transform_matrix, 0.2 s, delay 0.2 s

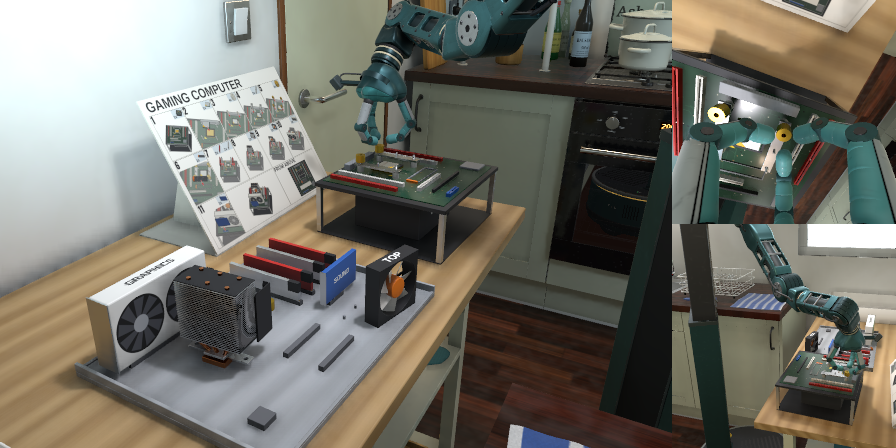R 337 -413 145, 0 0 -100, -68 -74 0, 24, tips 0 -20 136, 17 10 136, -18 10 136. Base. Camera 431 759 488, 0 -91 -41, -100 0 0
matrix: 0.735 -0.678 0.000 0.337 -0.678 -0.735 0.001 -0.413 -0.001 -0.001 -1.000 0.145; gripper: 0.024; thumb: 0.000 -0.020 0.136; index: 0.017 0.010 0.136; middle: -0.018 0.010 0.136
base: 0.000 0.000 0.000

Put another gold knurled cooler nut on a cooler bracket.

matrix: 0.734 -0.679 -0.002 0.337 -0.679 -0.734 0.002 -0.414 -0.003 -0.001 -1.000 0.160; index: 0.018 0.010 0.137; middle: -0.017 0.010 0.136
